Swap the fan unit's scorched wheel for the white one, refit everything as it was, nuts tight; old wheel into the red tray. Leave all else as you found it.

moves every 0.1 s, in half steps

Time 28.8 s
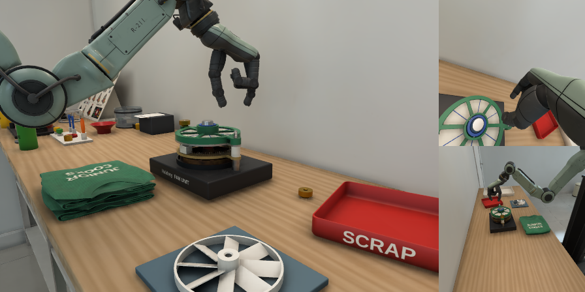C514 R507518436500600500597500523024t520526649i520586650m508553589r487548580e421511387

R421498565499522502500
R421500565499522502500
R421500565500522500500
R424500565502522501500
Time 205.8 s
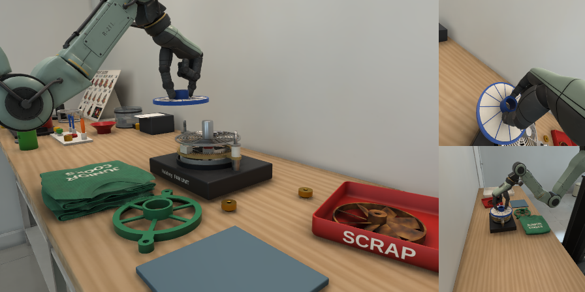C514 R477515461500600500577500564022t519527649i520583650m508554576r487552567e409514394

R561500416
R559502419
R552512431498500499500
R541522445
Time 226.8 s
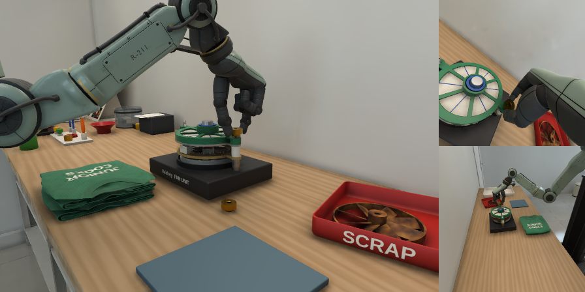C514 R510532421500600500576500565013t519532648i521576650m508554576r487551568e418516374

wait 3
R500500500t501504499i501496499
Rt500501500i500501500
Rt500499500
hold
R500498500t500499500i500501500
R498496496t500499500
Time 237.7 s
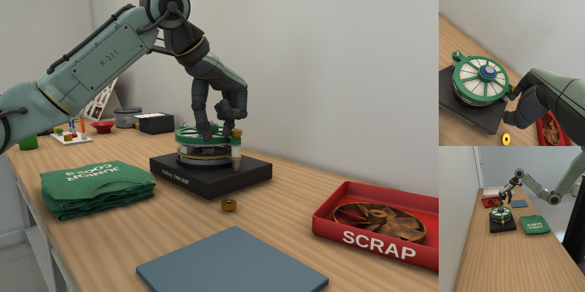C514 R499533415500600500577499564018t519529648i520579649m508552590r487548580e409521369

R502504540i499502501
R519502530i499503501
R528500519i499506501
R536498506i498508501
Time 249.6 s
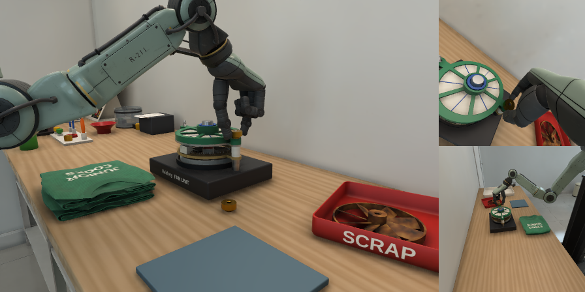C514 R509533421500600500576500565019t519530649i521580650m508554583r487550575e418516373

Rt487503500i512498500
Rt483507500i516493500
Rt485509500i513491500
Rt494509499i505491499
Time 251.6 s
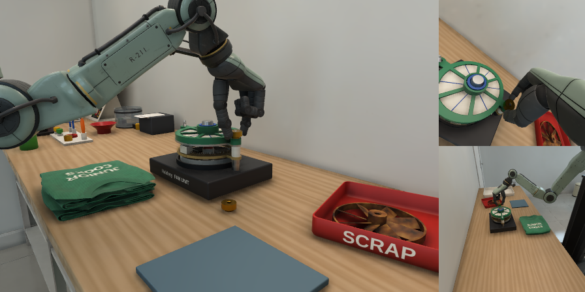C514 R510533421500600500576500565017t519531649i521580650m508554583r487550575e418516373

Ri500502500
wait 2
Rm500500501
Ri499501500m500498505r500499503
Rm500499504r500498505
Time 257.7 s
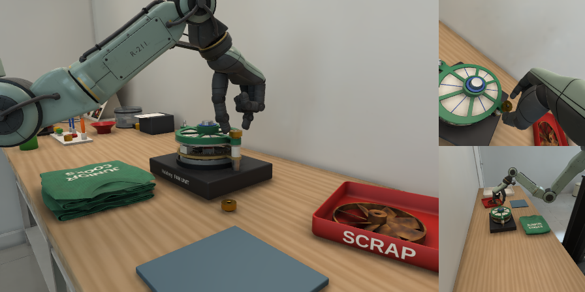C514 R510529421500600500576500565024t519527648i520586650m508553588r487548579e419515374

R494430475m500499501
R491448447
R486480418
R482500404
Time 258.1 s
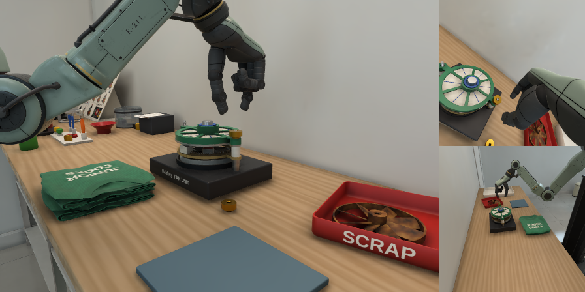C514 R508518410501600500576499565024t519526649i520586650m508553589r487548580e422514370

R483508405
R487536426
R491566450
R494586475
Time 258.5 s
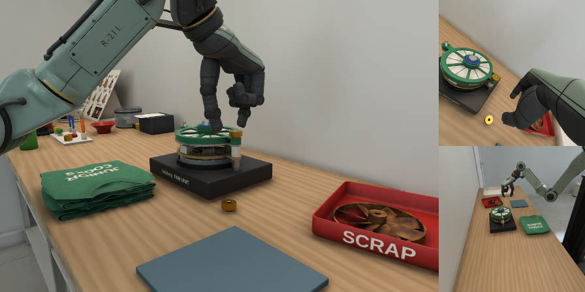C514 R505526393500600501576499565024t519526649i520586650m508553589r487548580e416519362

R499594492
R500594500
R500586500
R500566500
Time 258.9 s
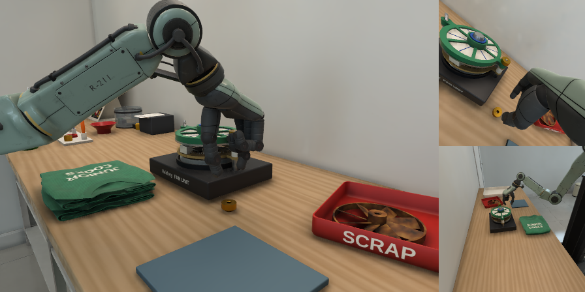C514 R505546392499600500576500565024t519526649i520586650m508552589r487548580e407522361

R499544502
R499520502
R500506500
R500500500
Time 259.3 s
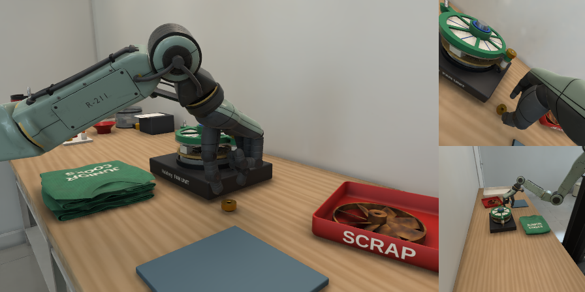C514 R505552392500600500576500565024t519526649i520586650m508552589r487548580e404523361

hold
R500502500
R500514500
R499530502
R499538502
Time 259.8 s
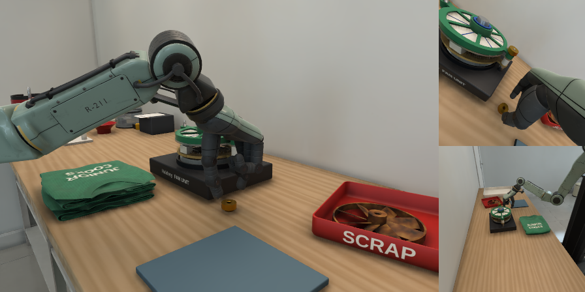C514 R505556392500600500576500565024t519526649i520586650m508552589r487548580e403524360

R500538500
R500528500
R498520499
R500510500
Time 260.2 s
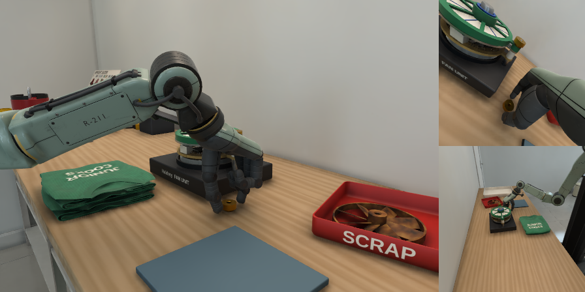C514 R505562392500600500576500565024t519526649i520586650m508552589r487548580e402524360

hold
hold
Rt500502500
Rt500505500i500496500
Rt500505500
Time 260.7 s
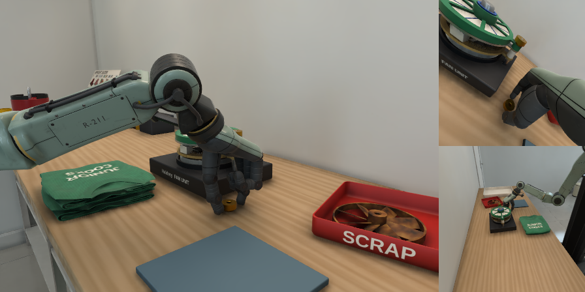C514 R505563392500600500576500565020t520529649i520584650m508552589r487548580e402524360

Rt500505500i500496500
Rt500504500i500496500
Rt500504500i500496500
Rt500504500i500496500
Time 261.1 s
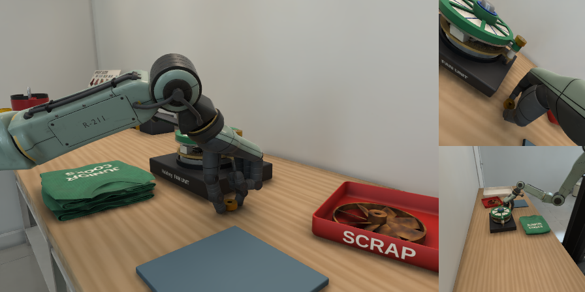C514 R505563392500600500576500565014t520534649i520580650m508552589r487548580e402524360

Rt500501500i501495500
Rt500502499i500497499r500500499
Rt501506498i501494498m500500497r500501497
R498498499t501510498i501493498m500500496r500500496
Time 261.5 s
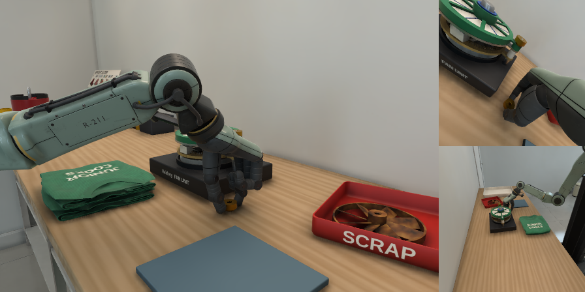C514 R505563392500600500576500565012t520534648i521578650m508553588r486549578e402524360

R498484499r500500496
R500466500m500500496r500500497
R502440501i501492498m500500496r500500497
R500416500t500507498m500500496r500500497
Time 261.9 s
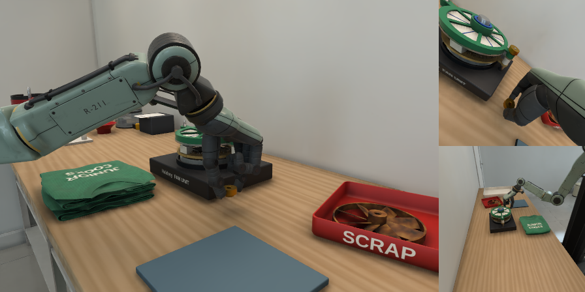C514 R505553392500600500576500565011t520535649i521579650m508553582r487549574e403524360

R500400500m500500496r500501497
R500396500m500500496r500501497
R500394503
R499396504t501508498m500501497r500501497
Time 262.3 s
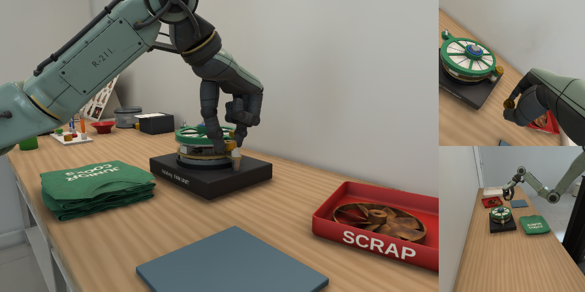C514 R505530392501600500577499564012t519535648i521578650m508553578r486550570e412520361

R490412528
R478432557
R470462580m500501499r500501499
R466488595
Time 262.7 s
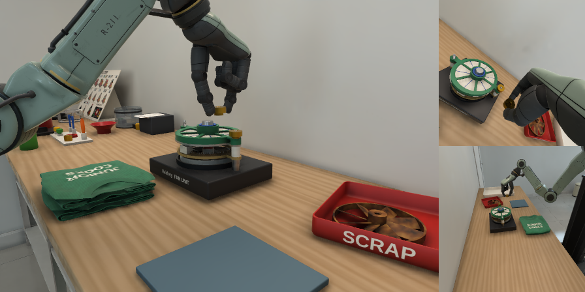C514 R499518406500600500576500564012t520535648i521579650m508554576r486551568e417517367

R463498598
R463500598
R463500598
R463500598
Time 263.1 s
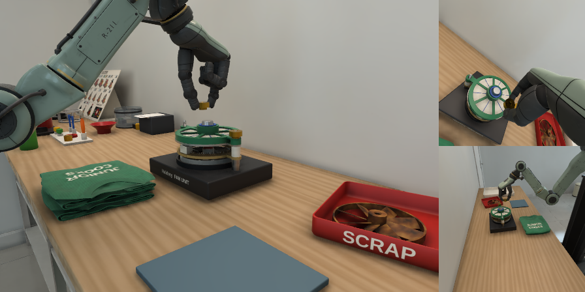C514 R490518427500600500577500564012t520535648i521579650m508554576r486551568e413518376

R463500598
R463500598
R463500598
R464500594
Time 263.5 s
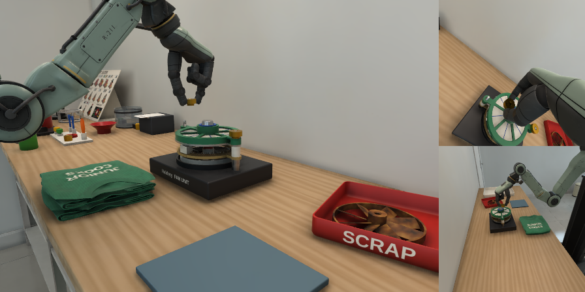C514 R482518449500600500576500564012t520535648i521579650m508554576r486551568e410517386

R471520576
R478540554
R488542529
R497532508
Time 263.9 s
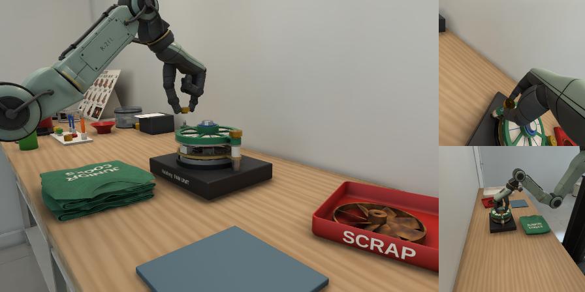C514 R477526460500600499576500565012t520535648i521579650m508554576r486551568e406517390

R501516498
hold
hold
hold
R500508497
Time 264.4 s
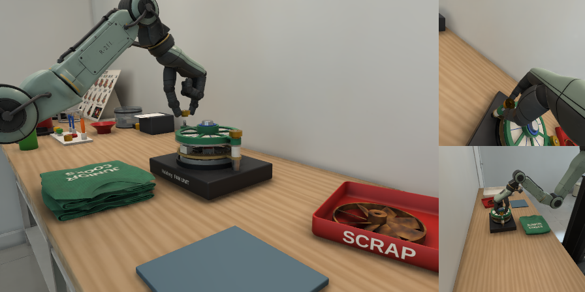C514 R477527459500600500576500565012t520535648i521579650m508554576r486551568e405518389

R499514494
R500516497
R500516500
R500516500
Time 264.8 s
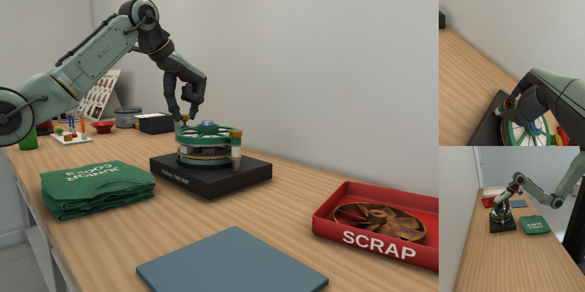C514 R477531459500600500576500565012t520535648i521578650m508554576r486551568e403519387

R500516500
hold
hold
R500504500t501506499i500495499
Rt500502500i500498500
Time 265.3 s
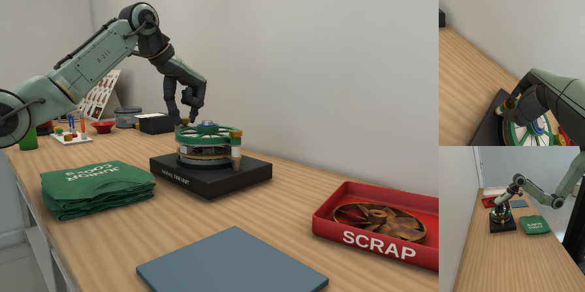C514 R477532459500600500576500565013t520534648i520578650m508554576r486551568e403520386

Rt500499500i500501500
R500502500
Rt500499500i500501500
R500498497t500499500i500501500
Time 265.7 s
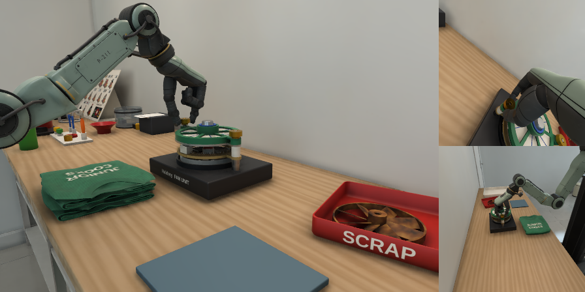C514 R477533459500600500576500565015t519533649i520580650m508554576r486551568e402520386

R496498479t500497500i500503500
R491498463t500498500
R487500459
R482500465
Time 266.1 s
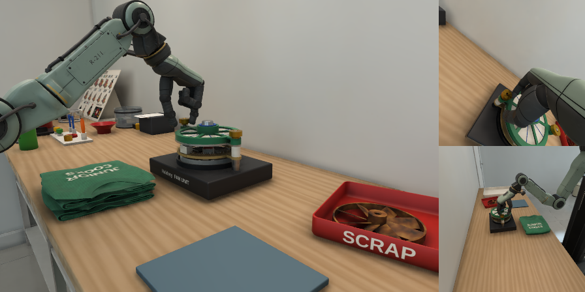C514 R476532451500600500577500564021t519531649i520587650m508554576r486551568e400521383

R473500479i501493499
R468500492i501494499
R465500506i501495499
R466500517i501496499
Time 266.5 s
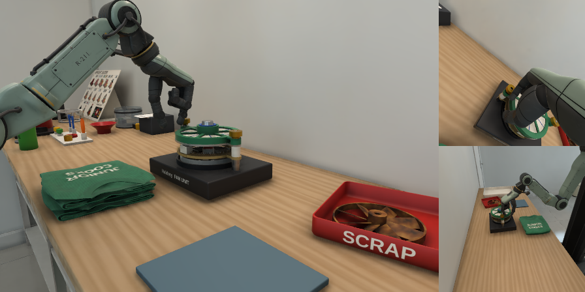C514 R469532449500600500577499564017t519531649i520579649m508554576r486551568e396523380

R475502529
R487502536i500501500
R503500535t500499500i499503501m500499502r500499502
R514500531i499504501
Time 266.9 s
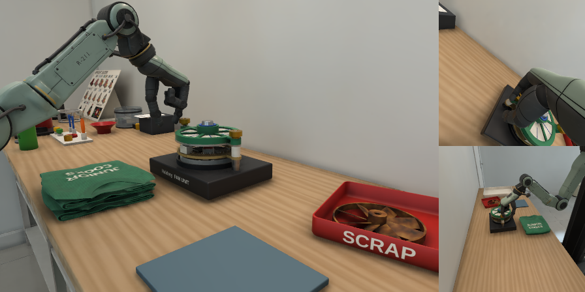C514 R467533457500600500576500565016t519530649i521578649m508554577r486551569e396523382

R524500521i499505502
R533500510i499507502
R537500496i499507501
R538500481
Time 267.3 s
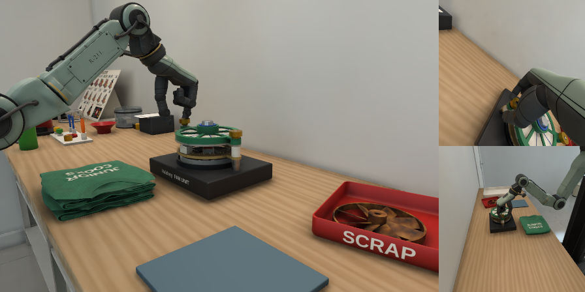C514 R473532459500600500576500565021t519530649i521585650m508553578r486550570e400521386

R529502467i498503500
R517500460
R498500460i500495499
R484500469i501495499
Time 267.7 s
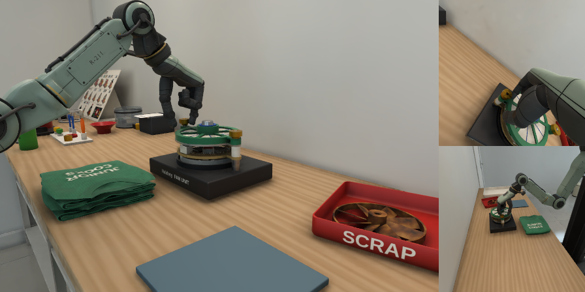C514 R476533451500600500576500564022t519530649i519587650m508554578r486550570e400521382

R475500480i501495499
R469500491i501494500
R466500504i501494500
R465500518
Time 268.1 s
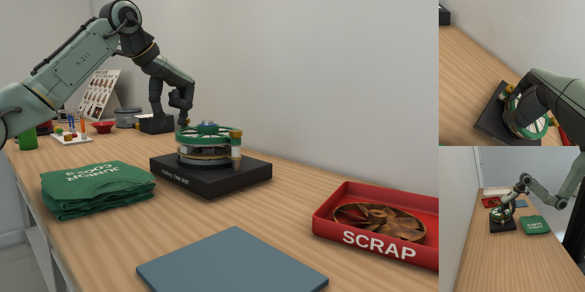C514 R470532449500600501577499564019t519530649i520581650m508553578r486550570e396523380

R472502529
R486502534i500501500
R503502535i500502500
R514502531
